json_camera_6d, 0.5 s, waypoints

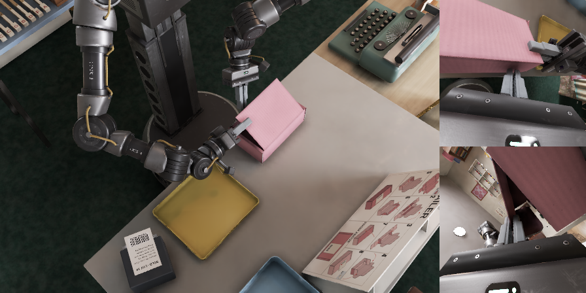R 82 -73 1362, 72 -60 36, -35 14 93, 6. L 69 -132 1398, 6 90 43, -76 32 -57, 4. Camera 1270, -6 -49 -87
{"right": {"position": [0.082, -0.073, 1.362], "rotation": [0.606, 0.788, 0.109, -0.346, 0.137, 0.928], "gripper": 0.006}, "left": {"position": [0.069, -0.132, 1.398], "rotation": [0.645, 0.293, -0.706, -0.762, 0.316, -0.565], "gripper": 0.004}}

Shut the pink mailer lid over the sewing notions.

{"right": {"position": [0.076, -0.070, 1.380], "rotation": [0.661, 0.748, -0.054, -0.217, 0.260, 0.941], "gripper": 0.000}, "left": {"position": [0.067, -0.125, 1.406], "rotation": [0.668, 0.311, -0.676, -0.744, 0.316, -0.589], "gripper": 0.007}}
